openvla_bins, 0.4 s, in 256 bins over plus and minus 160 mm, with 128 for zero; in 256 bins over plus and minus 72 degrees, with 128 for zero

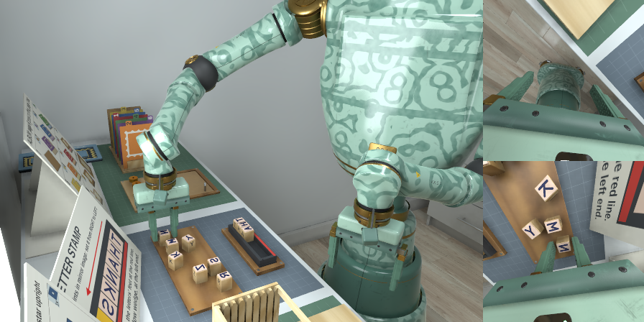R -173 161 888, -2 92 38, -92 14 -37, 33. L 236 216 777, -2 92 39, -84 -23 49, 110. Base. Camera 1315, 2 -92 -39

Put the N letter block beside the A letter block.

128 129 128 128 128 128 40 128 128 128 128 128 128 255 128 128 128
